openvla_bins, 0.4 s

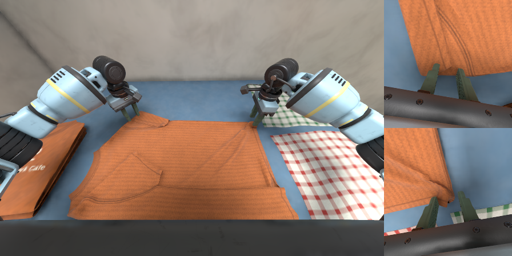R 270 -39 555, -1 62 78, 4 -78 62, 39. L -264 -55 571, -1 62 78, -67 58 -47, 33. Base. Head 0 52. Camera 1255, 0 -62 -78

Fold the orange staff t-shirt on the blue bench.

128 129 130 128 128 128 90 129 129 131 128 137 140 78 128 128 128 128 128
